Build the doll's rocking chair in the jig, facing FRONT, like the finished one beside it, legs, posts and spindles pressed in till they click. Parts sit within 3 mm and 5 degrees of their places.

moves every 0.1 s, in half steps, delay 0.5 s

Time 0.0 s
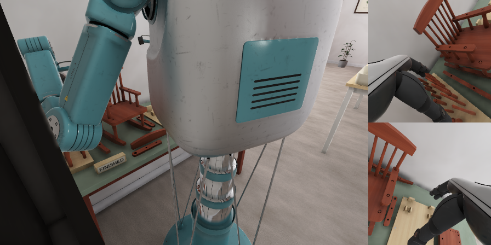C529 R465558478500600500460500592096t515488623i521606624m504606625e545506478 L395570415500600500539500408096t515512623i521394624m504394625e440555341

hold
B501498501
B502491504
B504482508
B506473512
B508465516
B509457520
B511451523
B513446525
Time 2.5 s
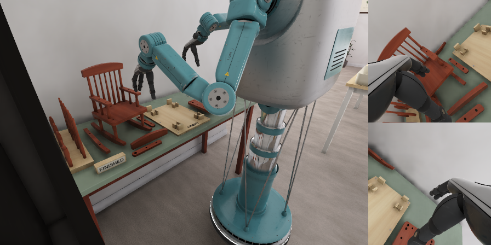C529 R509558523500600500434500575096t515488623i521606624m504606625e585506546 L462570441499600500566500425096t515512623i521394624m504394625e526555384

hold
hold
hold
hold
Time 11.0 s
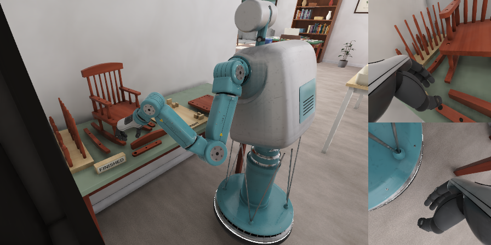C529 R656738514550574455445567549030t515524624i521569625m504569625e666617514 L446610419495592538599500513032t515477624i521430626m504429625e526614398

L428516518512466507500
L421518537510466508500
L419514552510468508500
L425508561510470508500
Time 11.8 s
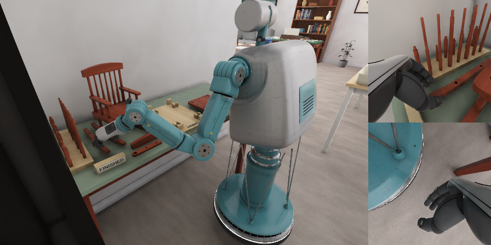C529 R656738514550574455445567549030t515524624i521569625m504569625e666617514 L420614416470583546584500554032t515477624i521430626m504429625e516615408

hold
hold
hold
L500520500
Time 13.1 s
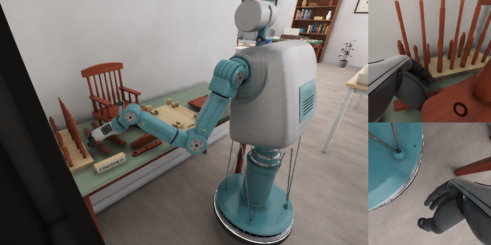C529 R656738514550574455445567549030t515524624i521569625m504569625e666617514 L408623427458579545573500569032t515477624i521430626m504429625e512618422

Lt500495500i500507500m500505500
L500500500m500505500
Lt500496500i500507499m500505500
Lt500496500i500507499m500505500
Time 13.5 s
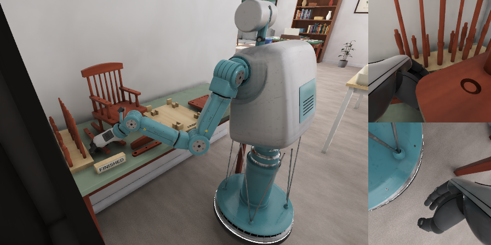C529 R656738514550574455445567549030t515524624i521569625m504569625e666617514 L408629427458579545573500569032t515477624i521430626m504429625e515619423

Li500506500m500505500
Lt500496500i501500500m500505500
Lt500501500i500499500m500505500
Lm500503500
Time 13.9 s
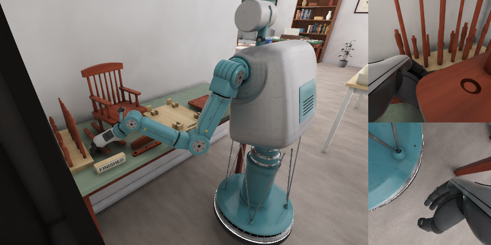C529 R656738514550574455445567549030t515524624i521569625m504569625e666617514 L408629427457579545573500569022t515472624i521436626m504434625e515619423

Lt501490497i499509498m500503498
Lt502478493i499515495m500505497
Lt503472490i499518493m500507496
Lt502473490
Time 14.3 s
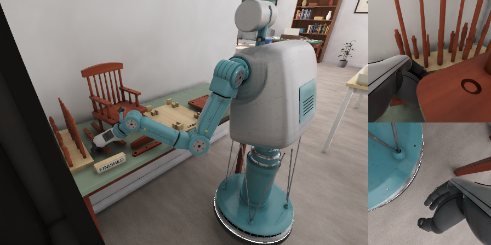C529 R656738514550574455445567549030t515524624i521569625m504569625e666617514 L408629427457579545573500569016t515470625i521439626m504440626e515619423

Lm501508496
hold
hold
L502476499499502498500
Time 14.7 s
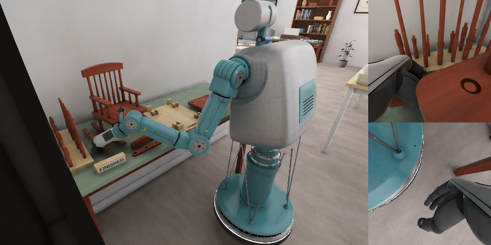C529 R656738514550574455445567549030t515524624i521569625m504569625e666617514 L408629427457579545573500569013t515469624i521442625m504441625e515619423

L503448493500504500500
L514426474500508500500
L531420452502510499500
L544428431502512499500
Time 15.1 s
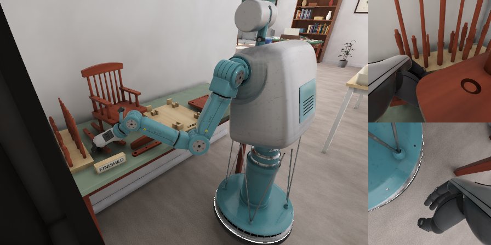C529 R656738514550574455445567549030t515524624i521569625m504569625e666617514 L408629427457579545573500569012t515469624i520441625m505441625e515619423

L547440417500514500500
L539446406500522500500
L528448401500528500500
L517452405500534500500
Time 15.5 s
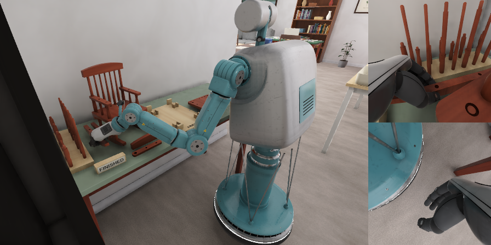C529 R656738514550574455445567549030t515524624i521569625m504569625e666617514 L411618424460579546575500566012t515469624i520441625m505441625e512618420

L511456414500538500500
L519462430500538500500
L533468452500536500500
L559476481501536502500
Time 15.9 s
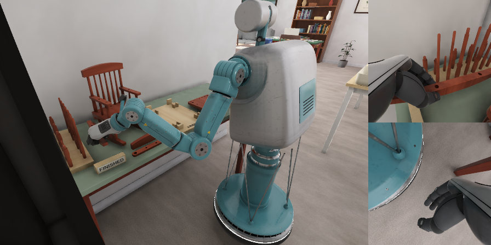C529 R656738514550574455445567549030t515524624i521569625m504569625e666617514 L419605406466579551583500555012t515468624i520441625m505441625e513613407

L579486508500536500500e532500477
L584504538500534500500e562512474
L581522562502530499500e574524485
L573536576502526499500e568536506
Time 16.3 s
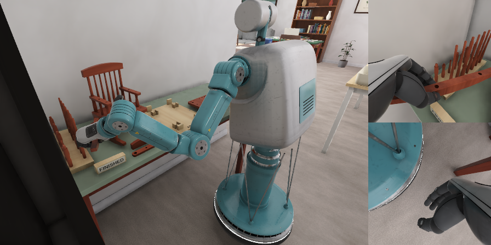C529 R656738514550574455445567549030t515524624i521569625m504569625e666617514 L424596390481579558595500531012t515468624i520441625m505441625e509603394

L564544585501522497500e567534511
L558548589501520497500e564534518
L556550590502520499500
L548550586502518499500
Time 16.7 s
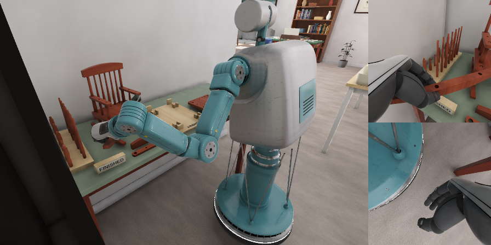C529 R657738514550574455445567549030t515524624i521569625m504569625e666617514 L440595393495579561600501507012t515468624i520441625m505441625e515601388

L537544576502514499500
L523526547502508499500
hold
Li500518492m500507497
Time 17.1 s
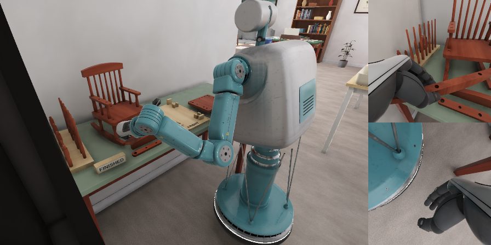C529 R656738514550574455445567549030t515524624i521569625m504569625e666617514 L454604410506579561600500491012t515468624i520441625m505441625e529608390

L498500501
hold
R499496503 L500496500e504494495
R498484504501500502500e509482525 L502482499501502502500t504474490i497516493m500509496e510474479
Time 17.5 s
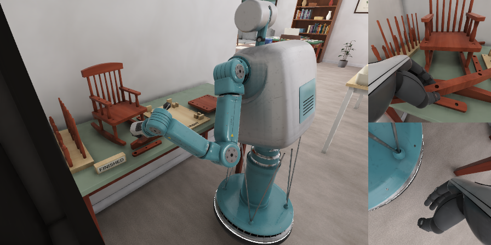C529 R656738514550574455445567549030t515524624i521569625m504569625e666617514 L461611423511579560598500482012t515468624i520441625m505441625e537614396

R497468502e514466541 L502464499e517452467
R498454501e518454543 L502452499e515440461
R498448501e519450537 L501448497e510438465
R500450500e513452532 L500452500t505474490e508444471
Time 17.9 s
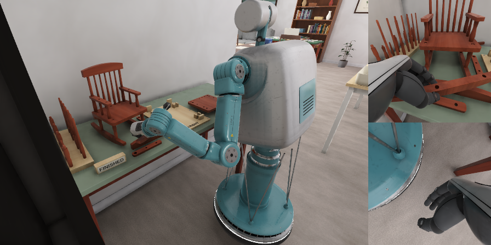C529 R656738514550574455445567549030t515524624i521569625m504569625e666617514 L461611423511579560598500482012t514469624i523443625m505440625e537614396

R500454500498500501500e507456526 L500454500e506446477
R502458499e501458523 L500458500e507448478
R502462499e495460522 L500464500e509448480
R503470498e481466519 L498474501e511450481
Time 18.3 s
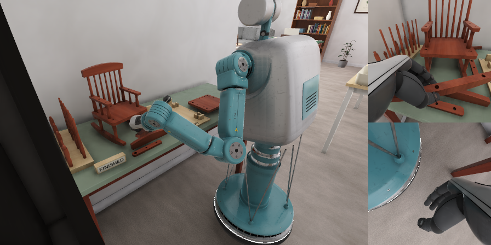C529 R656730515550575456444566550030t515524624i521569625m504569625e669611520 L461603423511579560598500481012t514469624i522442625m505440625e540606390

R503486498499500498500e483480518 Le509466485
R502496499e490496511
Lt506474490i498517493m500508497
L500496500500498500500
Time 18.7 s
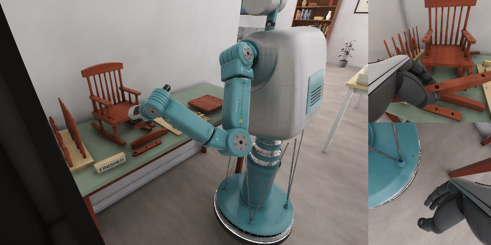C529 R656720515549575456444566549030t515524624i521569625m504569625e671601526 L461593423511579561598500481012t515469624i522442625m505440625e541594385

hold
hold
R500500500 L500500500 B503498500
B513490500
